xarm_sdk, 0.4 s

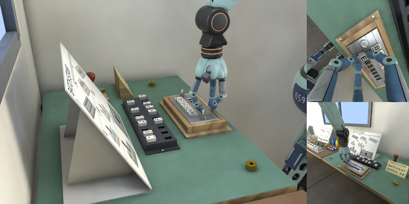R 426 11 882, 1 -1 -100, 41 -91 1, 18, tips 0 -9 146, 28 17 148, -8 5 146. Base. Camera 880 904 1307, -27 -88 -38, -95 32 -5
arm.set_servo_cartesian([425.9, 10.6, 882.3, 179.4, -0.3, 24.4])
arm.set_gripper_position(106)
arm.move_thumb(0.0, -9.1, 146.1)
arm.move_index(28.0, 16.5, 147.7)
arm.move_middle(-7.8, 4.7, 146.4)
base.move(0.0, 0.0, 0.0)

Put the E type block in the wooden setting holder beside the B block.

arm.set_servo_cartesian([426.0, 10.4, 869.1, 179.4, -0.4, 24.4])
arm.set_gripper_position(18)
arm.move_thumb(0.0, -7.1, 146.2)
arm.move_index(24.4, 14.4, 147.1)
arm.move_middle(-4.9, 4.3, 145.2)
